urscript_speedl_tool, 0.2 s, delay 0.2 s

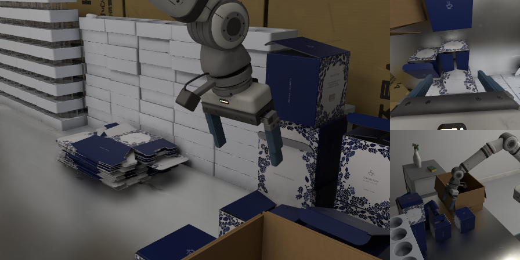R 86 253 674, 24 94 24, -71 0 71, 110. Camera 530, 0 31 95, 100 0 0

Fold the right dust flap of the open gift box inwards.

halt
